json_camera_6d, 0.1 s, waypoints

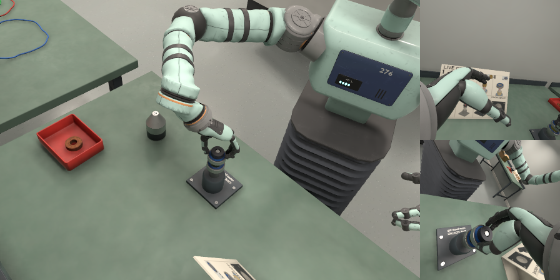R 18 28 845, -8 66 75, 99 13 -1, 38, tips 12 14 104, 20 65 106, 5 64 105. L 314 90 564, -79 2 62, 50 -57 65, 81, tips 13 10 103, 18 -89 104, 3 -89 105. Base. Camera 806, 8 -65 -75
{"right": {"position": [0.018, 0.028, 0.845], "rotation": [0.104, -0.740, 0.665, 0.991, 0.132, -0.008], "gripper": 0.038, "thumb": [0.012, 0.014, 0.104], "index": [0.020, 0.065, 0.106], "middle": [0.005, 0.064, 0.105]}, "left": {"position": [0.314, 0.090, 0.564], "rotation": [-0.368, -0.821, -0.437, 0.497, -0.571, 0.654], "gripper": 0.081, "thumb": [0.013, 0.010, 0.103], "index": [0.018, -0.089, 0.104], "middle": [0.003, -0.089, 0.105]}, "base": [0.000, 0.000, 0.000]}

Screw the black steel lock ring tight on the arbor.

{"right": {"position": [0.019, 0.029, 0.845], "rotation": [0.117, -0.744, 0.658, 0.990, 0.143, -0.014], "gripper": 0.039, "thumb": [0.012, 0.013, 0.104], "index": [0.021, 0.065, 0.106], "middle": [0.005, 0.064, 0.105]}, "left": {"position": [0.314, 0.090, 0.564], "rotation": [-0.368, -0.821, -0.436, 0.497, -0.570, 0.654], "gripper": 0.081, "thumb": [0.013, 0.010, 0.103], "index": [0.018, -0.089, 0.104], "middle": [0.003, -0.089, 0.105]}, "base": [0.000, 0.000, 0.000]}
